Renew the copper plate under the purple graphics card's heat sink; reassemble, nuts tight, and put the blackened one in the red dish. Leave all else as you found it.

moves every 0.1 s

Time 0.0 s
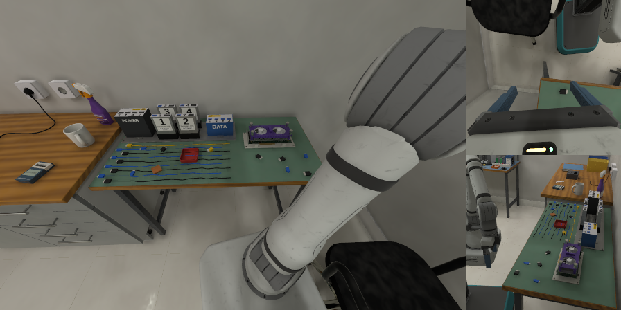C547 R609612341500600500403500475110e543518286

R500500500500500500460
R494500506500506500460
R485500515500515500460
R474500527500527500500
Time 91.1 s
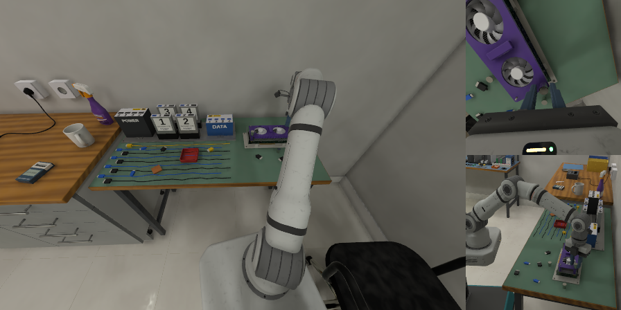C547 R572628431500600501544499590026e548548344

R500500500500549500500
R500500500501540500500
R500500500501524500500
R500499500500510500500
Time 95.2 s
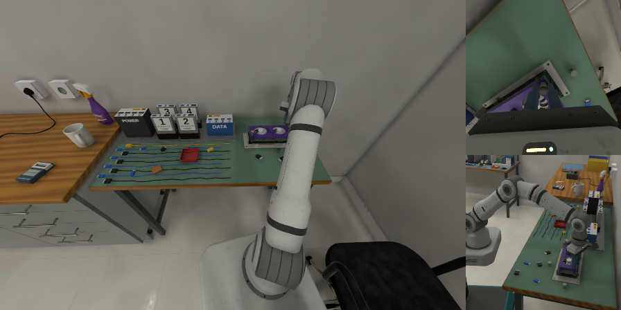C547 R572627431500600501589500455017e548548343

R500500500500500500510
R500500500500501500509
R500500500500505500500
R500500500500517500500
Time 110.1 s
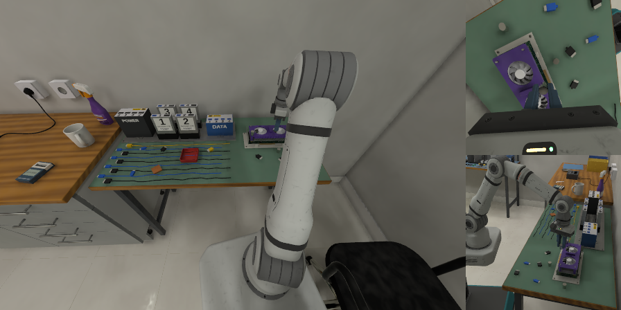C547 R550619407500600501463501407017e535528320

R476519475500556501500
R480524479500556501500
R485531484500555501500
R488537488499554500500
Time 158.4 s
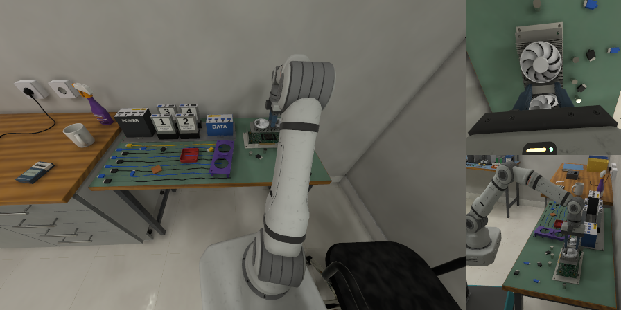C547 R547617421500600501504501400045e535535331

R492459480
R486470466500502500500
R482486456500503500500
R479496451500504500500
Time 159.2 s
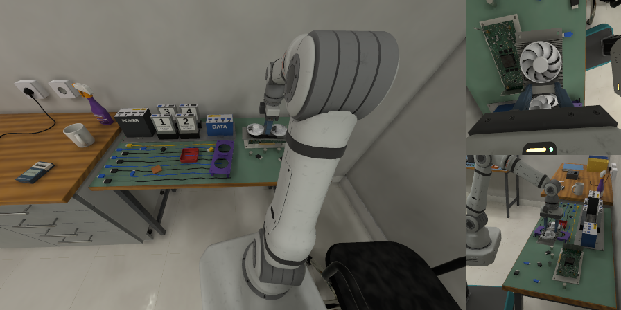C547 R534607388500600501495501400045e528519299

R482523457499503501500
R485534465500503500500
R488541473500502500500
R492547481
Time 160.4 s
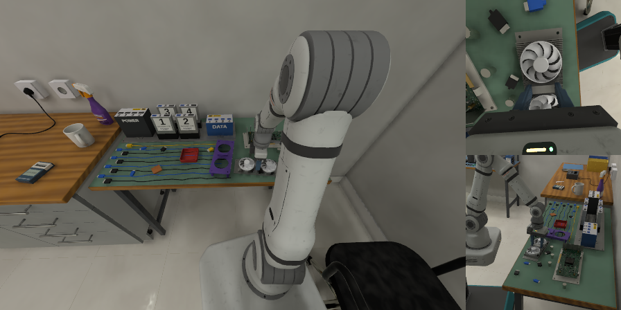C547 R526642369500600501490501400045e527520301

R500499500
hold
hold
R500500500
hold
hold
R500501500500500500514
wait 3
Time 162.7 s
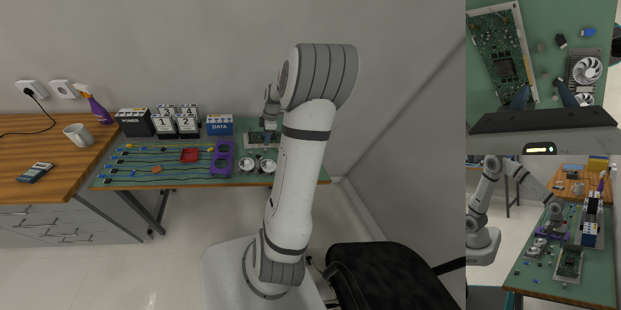C547 R539628400499600500497500400059e531526318

R520508550501496499500
R518515545501497500500
R516525537501497500500
R511528525501497500500
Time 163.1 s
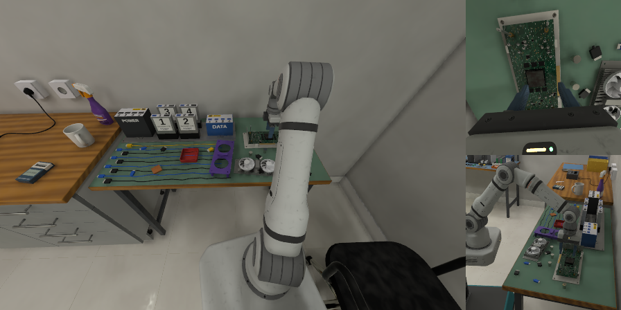C547 R546634418500600500502500400059e535537334

R504524511
R501515502
R500507499
hold
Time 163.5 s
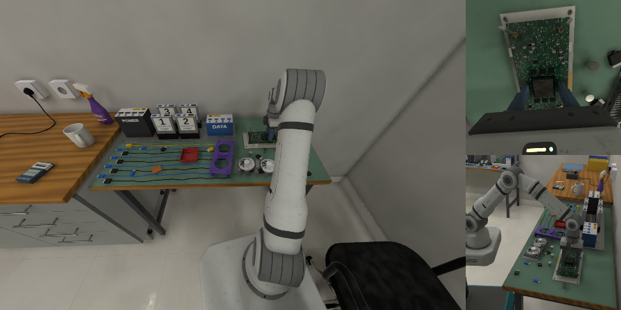C547 R547641421500600501504501400059e536541338

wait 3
R500500500500500500460
R500500500500500500460
R500500500500500500460
hold
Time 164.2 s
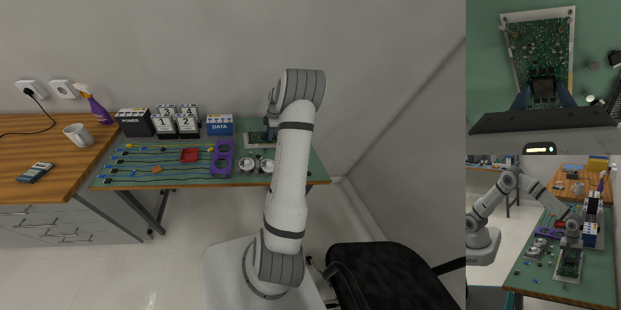C547 R547641421500600501504501400049e536541338

R500499500500500500460
R500500500500500500460
R500498500
R500490500
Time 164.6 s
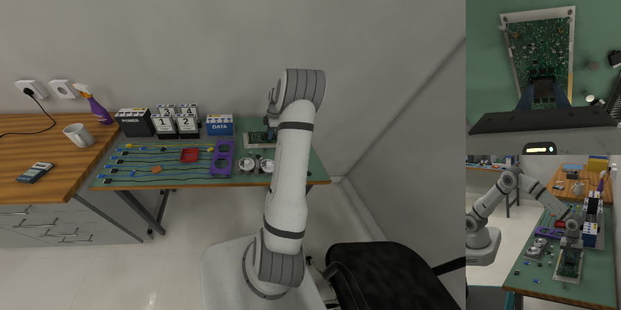C547 R547641421500600501504501400039e536541338

R498480499
R490468497
R480463494
R466470489
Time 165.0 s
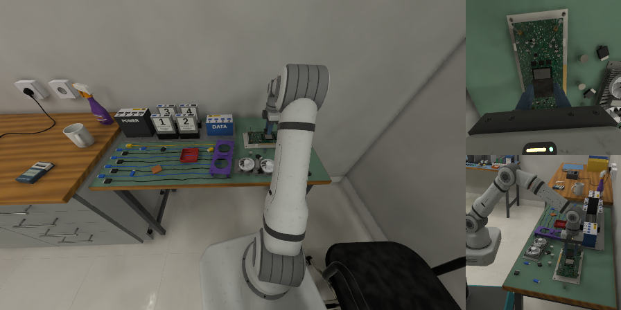C547 R543630420500600501504501400039e534537334

R455482485
R449492484
R447497484
R447499483
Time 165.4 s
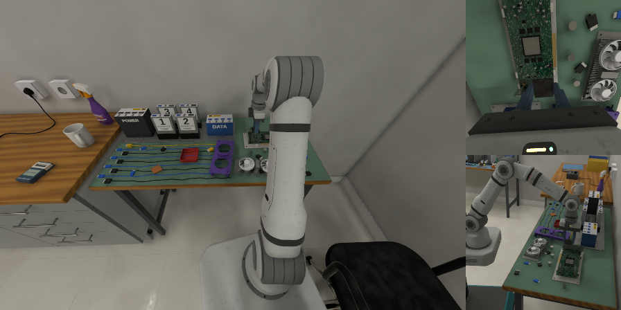C547 R524625414500600501504501400039e526532327

R447500483
R448499483
R448500483
R447499484
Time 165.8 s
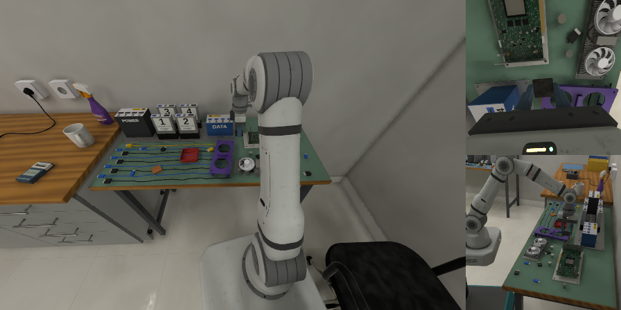C547 R502625406500600501504501400039e518529322

R447499484
R447500484
R448501483
R448502483
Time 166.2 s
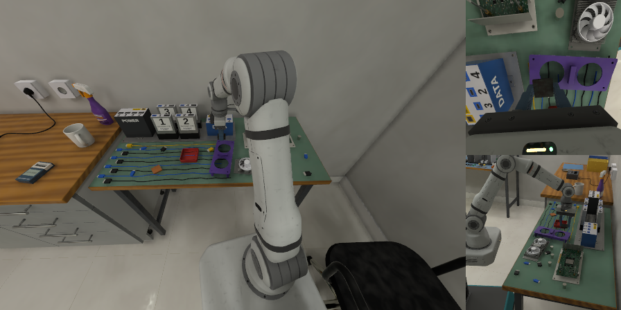C547 R480626400500600501504501400039e510529319

R448503483
R447505484
R448506484
R449510484
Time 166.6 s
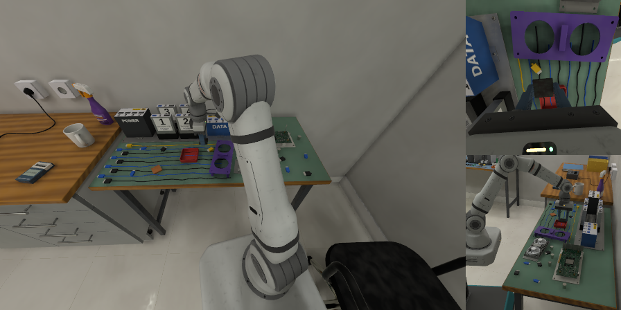C547 R459628393500600501504501400039e501531319

R452514484
R463518488
R477519493
R490513497
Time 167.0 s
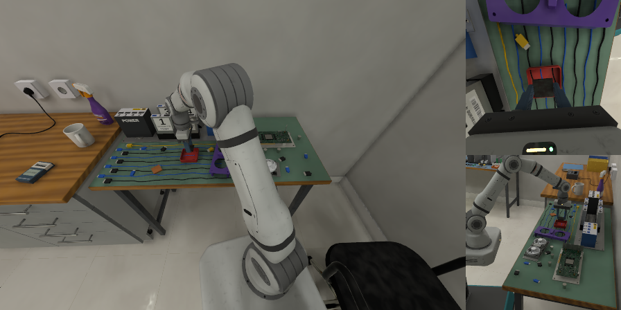C547 R443635388500600501504501400039e492534320

hold
hold
hold
hold
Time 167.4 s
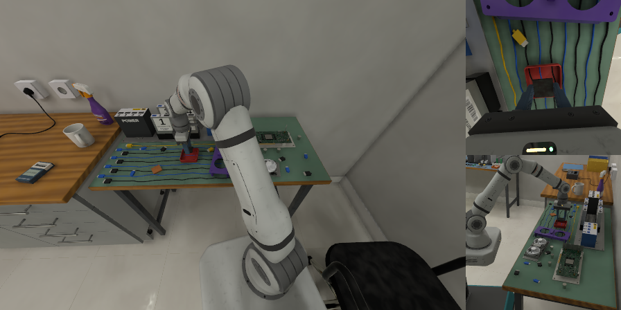C547 R442636387500600501504501400039e492535320

hold
R500507500
R499516499
R499521499
R499521499
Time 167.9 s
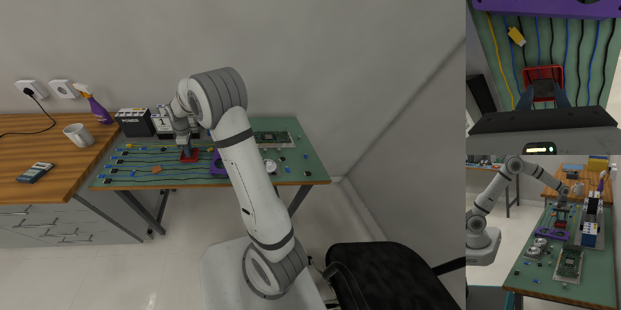C547 R442641387500600501504501400039e490536322

R500516500
R500511500
hold
hold
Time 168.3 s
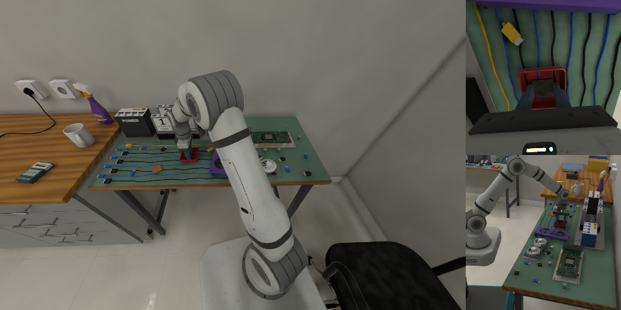C547 R442646387500600501504501400039e489538324

R500501500
hold
R500501500500500500510
R500501500500500500509
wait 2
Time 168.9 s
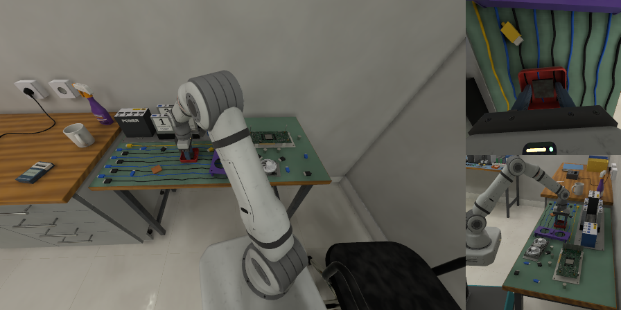C547 R442647387500600501504501400048e489538324

R500497500
R500488500
R498478498500499500500
R489472492500492500500
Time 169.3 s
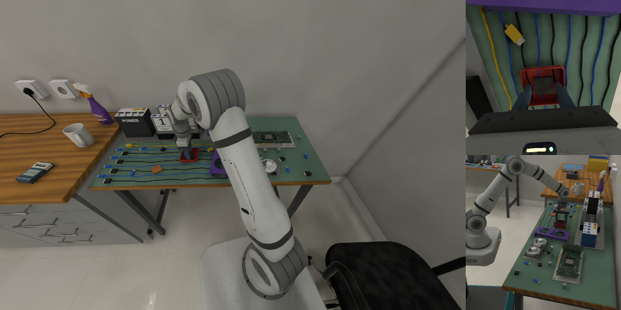C547 R441642387500600501504501400048e490537322

R477473486500484500500
R465482480500480500500
R458493475499480500500
R455499472499480500500
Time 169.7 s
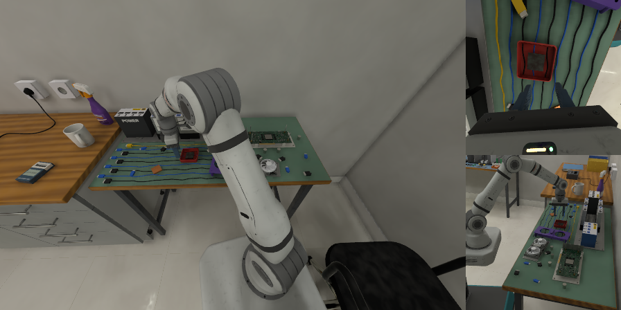C547 R429635379500600501529501404048e486536317

R455501472500480500500
R456502473500480500500
R458506475500480500500
R469511481500484501500
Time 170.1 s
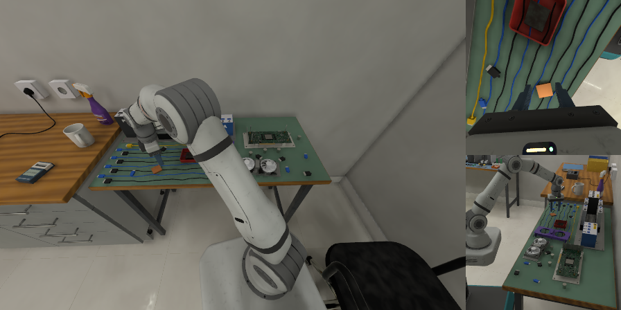C547 R411636368500600500555500417048e477539314

R482513489500490501500
R493509496
R497504499
R500500499500500500500
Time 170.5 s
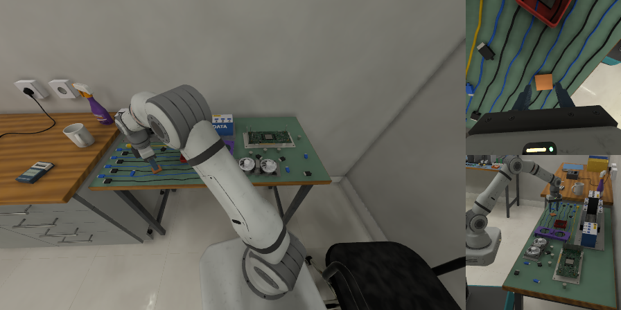C547 R406640365499600500562501422048e473541314

hold
R500501500500500500506
R501508500
R501516500
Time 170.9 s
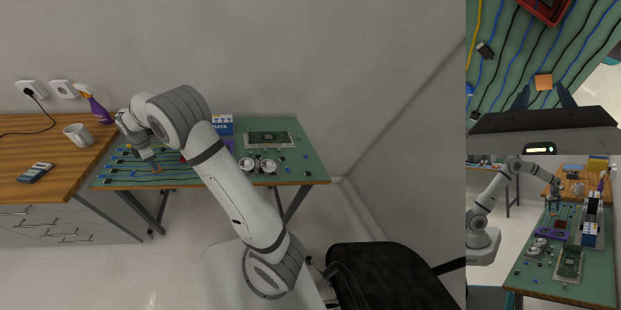C547 R406641365499600500562501422054e473542314

R501518500
R501515500
R501508500
hold
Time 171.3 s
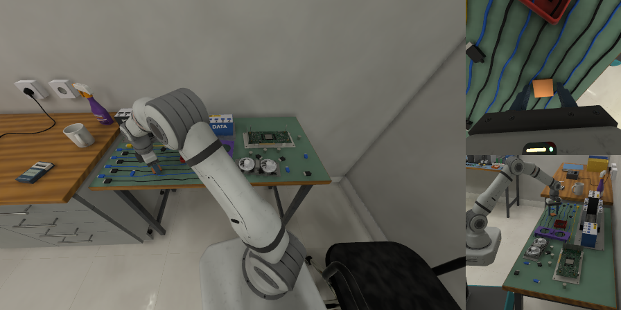C547 R406647365499600500562501422054e472543315

hold
hold
R500500499500500500460
R500500499500500500460
R500500500500500500460
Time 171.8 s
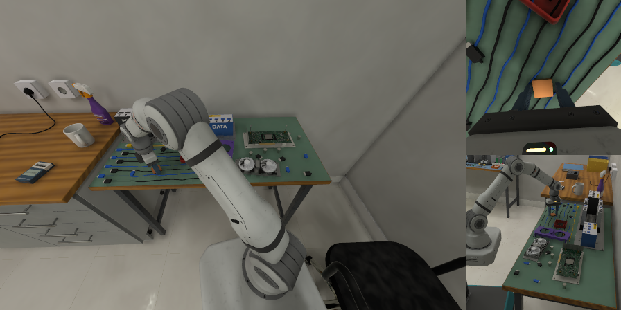C547 R406647365499600500562501422043e472543315

R500500500500500500460
R500500500500500500490
R500500500500500500490
R500493500500500500490
R501480500
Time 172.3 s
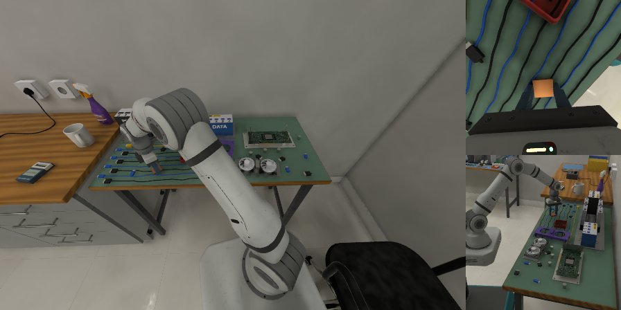C547 R406646365499600500562501422039e472543315

R509467503500502500500
R522460509500505500500
R536463514500507500500
R545470518500508500500
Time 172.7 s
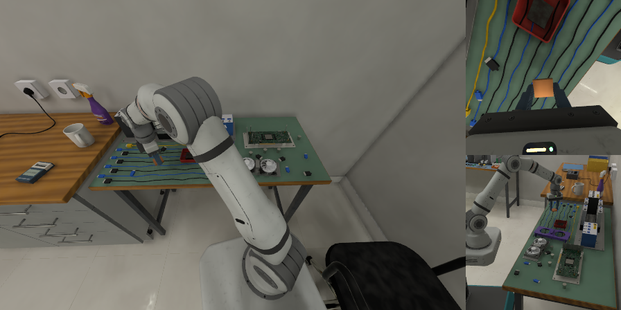C547 R414632368499600501558501418039e480536313

R550479519500508500500
R552485520500507500500
R553489520500507499500
R554491521500506499500
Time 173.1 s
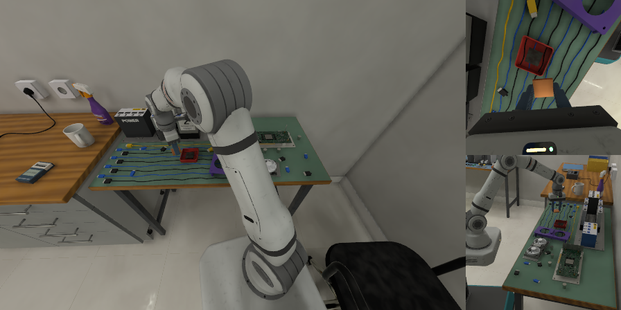C547 R435625376499600501549501413039e492530312

R554493521500506499500
R554494521500506500500
R554496521500506500500
R554497521500506500500
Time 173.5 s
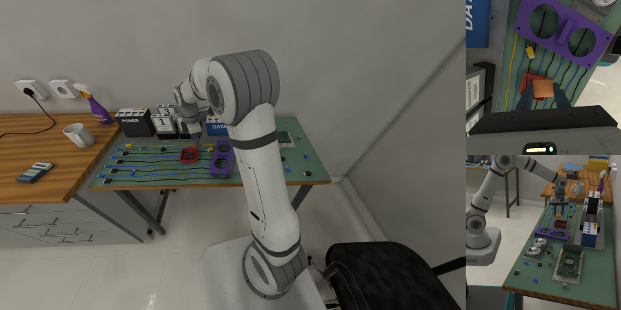C547 R458623385499600500541501409039e503527312

R554498521500506499500
R554499521500506499500
R554499521500506499500
R554500521501506500500
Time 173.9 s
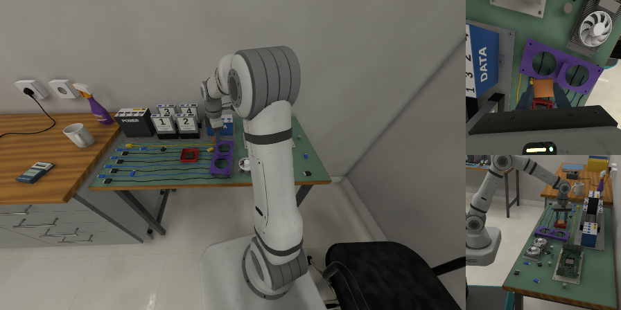C547 R480623394499600500533500406039e511526315

R554500521501506500500
R554501521500506499500
R554502521500506499500
R554503521500506499500
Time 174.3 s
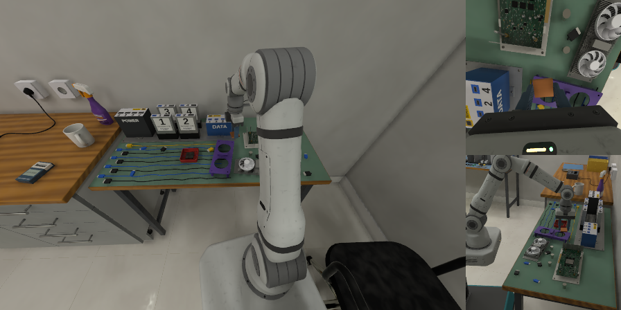C547 R502623403500600500525501403039e518527319

R554503520500506500500
R554505520500506500500
R553507521500506500500
R553509521501506499500
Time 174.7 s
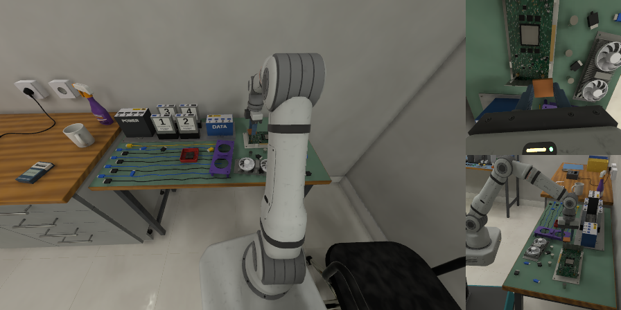C547 R524625412499600500516500401039e526531326

R552513520501507499500
R550519519500508499500
R541524516500507500500
R526527510500505500500
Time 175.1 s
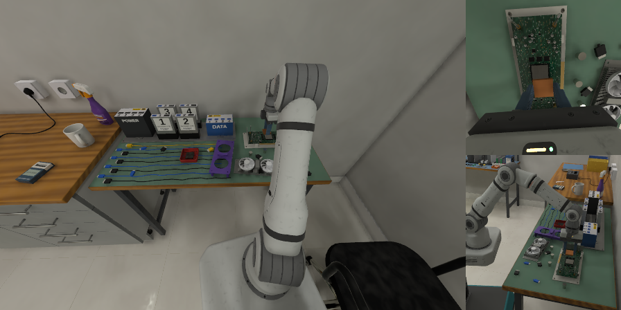C547 R544633420500600500506500400039e535538335

R512521504
R503510501
hold
R500499500
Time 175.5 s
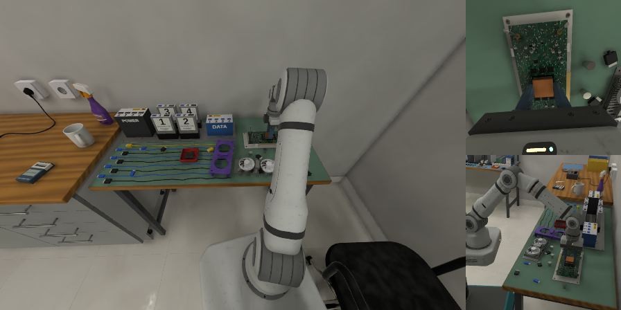C547 R548639421500600501504501400039e536540338

hold
R500501500
R499502499
R499504499
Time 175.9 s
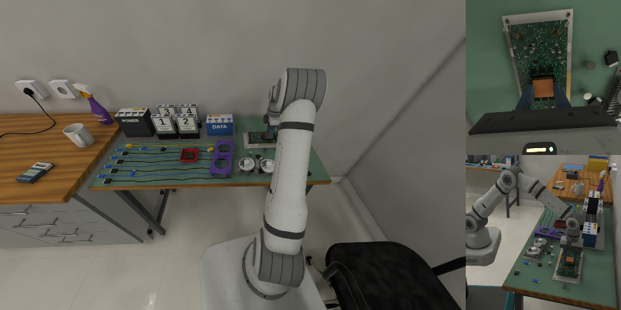C547 R547639421500600500504500400039e536540338

R500506500
R500506500
hold
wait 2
R500501500500501500515
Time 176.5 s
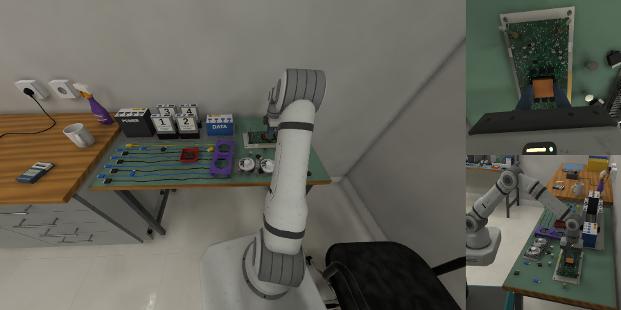C547 R547641421500600501504501400039e536541338

hold
R500501500500500500500
hold
hold
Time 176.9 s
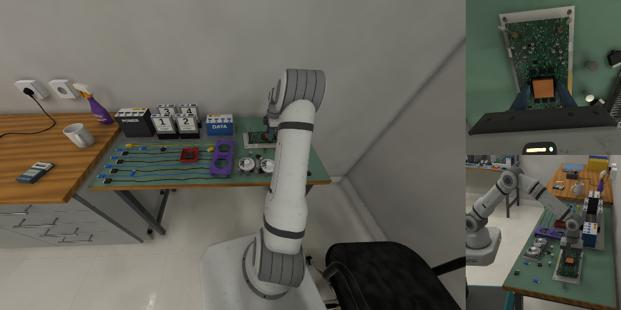C547 R547641421500600501504501400054e536541338

hold
R499494498
R498483495
R493477483500502500500
R486482465500503500500
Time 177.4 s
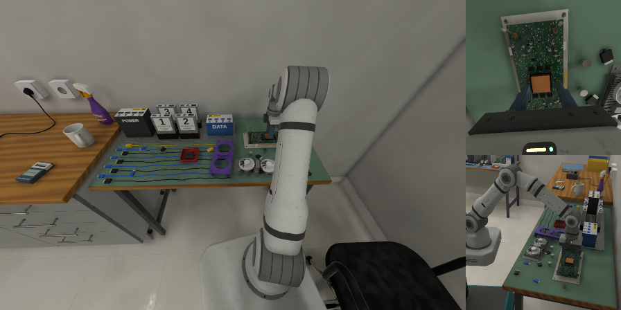C547 R546636418500600501503501400054e535538334

R480490451500504500500
R478495446500503500500
R478498446500503500500
R478500446500504500500
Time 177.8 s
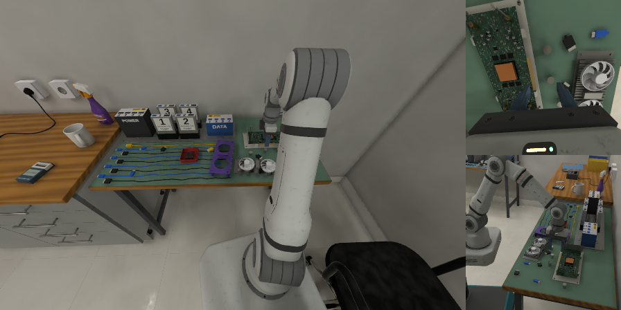C547 R538633397500600501498501400054e531526317

R477500446499504500500
R478500447499503500500
R480501452499503500500
R484502460500503501500
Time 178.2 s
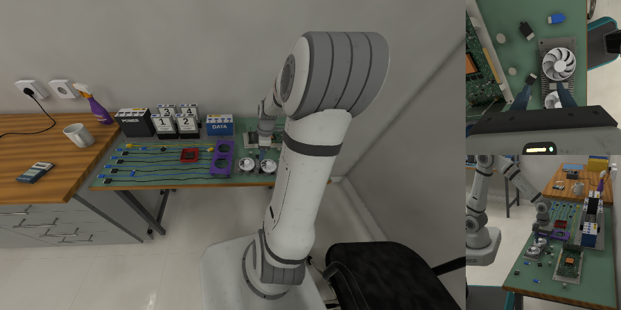C547 R529634376500600501493501400054e527519301

R489502474
hold
R499501498499500500500
hold
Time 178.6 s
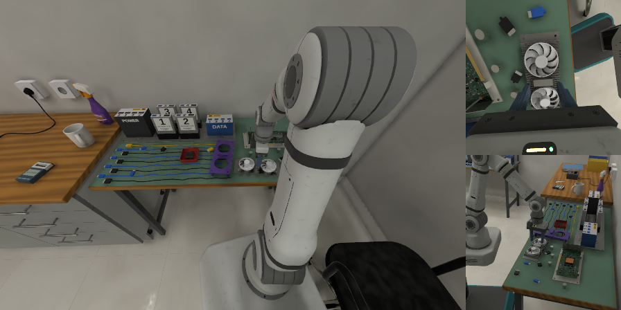C547 R526634369500600501491501400054e527518295

R500500500
R500504500500500500508
R500513501
R500519500500501500500
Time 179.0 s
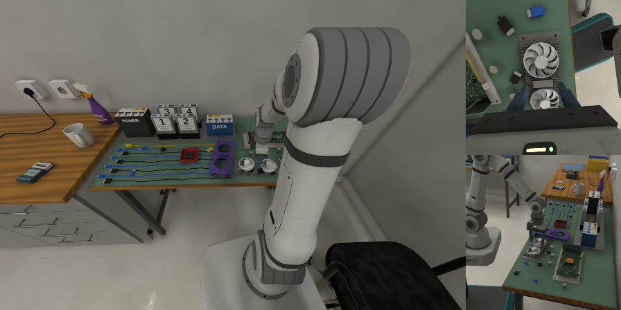C547 R526637369500600501491501400062e527519297

R500519500
R500513500
R500506500
hold
